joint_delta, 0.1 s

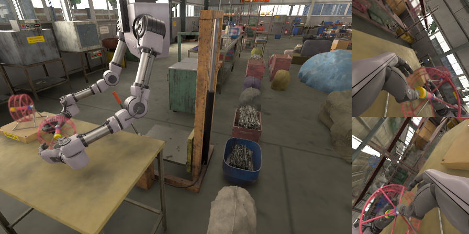R joints 22 -5 54 89 -53 -7, 570 28 98, -6 100 0, 99 6 -13, 28, tips 19 17 124, 23 75 125, 5 44 74, -11 40 66, -27 38 59. L joints 18 15 59 102 -59 2, 561 169 96, 2 -100 0, -97 -2 24, 45, tips 16 -16 123, 23 -77 126, 5 -77 125, -11 -40 66, -27 -38 59. Torso joints 595. Base. Camera 343 1063 625, -39 -78 -49, -89 45 -1

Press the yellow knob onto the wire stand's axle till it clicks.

R494476499487522490499t494501501i500500500m500500499r500500500l500500500 L484477532476526516499t498499501i500500500m500500500r500500499l500500500 B500500500
